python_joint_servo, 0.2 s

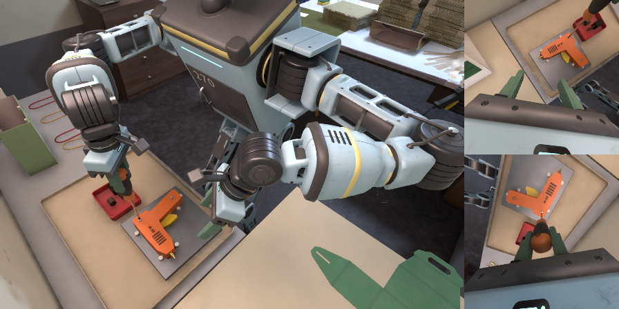R joints 116 -6 -82 67 -92 97 124, 502 101 221, 1 1 -100, 77 64 1, 32. L joints 117 85 -91 132 -91 61 4, 425 304 206, 36 -34 -87, -70 -72 -1, 68. Torso joints 424. Base. Camera 606 555 712, -50 -49 -71, -70 71 1
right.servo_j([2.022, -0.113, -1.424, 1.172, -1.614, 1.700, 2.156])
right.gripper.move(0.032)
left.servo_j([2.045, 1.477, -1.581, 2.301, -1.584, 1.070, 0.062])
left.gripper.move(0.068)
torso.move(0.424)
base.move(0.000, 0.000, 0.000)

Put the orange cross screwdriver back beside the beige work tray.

right.servo_j([2.050, -0.103, -1.398, 1.180, -1.591, 1.720, 2.113])
right.gripper.move(0.001)
left.servo_j([2.046, 1.477, -1.581, 2.303, -1.585, 1.071, 0.064])
